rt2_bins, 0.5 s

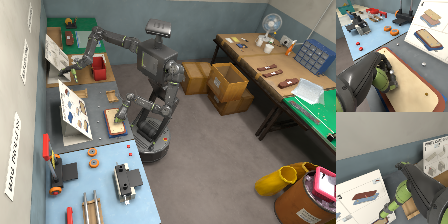R 581 -384 242, 55 18 -82, 30 -95 -1, 96, tips 15 -31 112, 21 125 112, 4 125 113, -12 125 109, -29 121 88. L 477 22 39, 31 -37 -88, -76 -66 1, 11, tips 18 -29 106, 17 -65 108, 6 -44 73, -10 -39 64, -22 -39 57. Base. Camera 1219 944 1332, -61 -38 -70, -64 76 15

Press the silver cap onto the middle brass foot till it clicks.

0 128 128 128 128 128 128 0 128 128 128 128 128 128 128 128 128 128 128 128 128 128 128 128 127 134 128 128 128 226 127 128 128 128 128 128 128 128 129 128 127 129 128 128 130 128 128 128
